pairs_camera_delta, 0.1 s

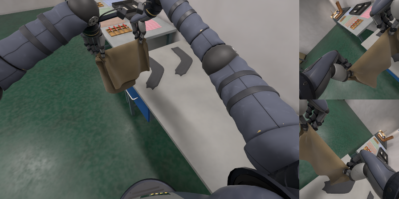R -51 -291 629, -1 60 80, -81 -48 35, 0, tips 22 34 124, 21 52 126, 3 47 126, -13 47 122, -28 49 109. L -199 -199 553, -1 59 81, 40 74 -54, 1, tips 12 -34 124, 21 -49 125, 3 -50 127, -13 -48 122, -27 -49 110. Base. Head -12 52. Camera 1454, 0 -62 -79

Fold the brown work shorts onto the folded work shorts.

R: position x=+1 y=+0 z=+0 grip=-1 thumb thumb_x=+0 thumb_y=+44 thumb_z=-26 index index_x=-3 index_y=-28 index_z=-15 middle middle_x=+2 middle_y=-14 middle_z=-9 ring ring_x=+0 ring_y=+1 ring_z=+0 little little_x=+0 little_y=+1 little_z=+0 | L: position x=+1 y=+0 z=-1 rotation rx=+0.0 ry=-0.1 rz=+0.0 grip=-1 thumb thumb_x=+10 thumb_y=-46 thumb_z=-27 index index_x=-4 index_y=+26 index_z=-15 middle middle_x=+2 middle_y=+16 middle_z=-9 ring ring_x=+0 ring_y=+0 ring_z=+0 little little_x=-1 little_y=-1 little_z=+0 | base forward=-19 left=-1 turn_left=+6.3 | head pan=+0.1 tilt=+0.0
